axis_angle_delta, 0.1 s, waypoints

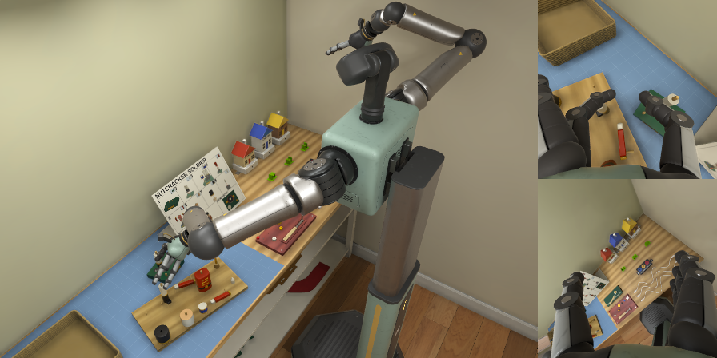R 401 -481 629, 63 -11 -77, -58 -73 -36, 126, tips 0 -75 145, 23 74 147, 0 74 147, -23 74 147. L 581 494 162, 51 57 -64, 74 -67 -1, 33, tips 0 26 145, 23 -103 129, 0 -25 147, -23 -103 129. Base. Camera -372 1019 1366, 48 -60 -64, -80 -60 -4

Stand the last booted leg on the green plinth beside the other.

right position: 0.1 0.0 0.0
left position: -3.7 2.7 -2.0; rotation: 0.10 0.18 -0.98 2.1; gripper: 3.4; thumb: 0.0 0.0 0.0; index: 0.0 -0.1 -0.1; middle: 0.0 0.0 0.0; ring: 0.0 -0.1 -0.1
base: 0.0 0.0 0.0
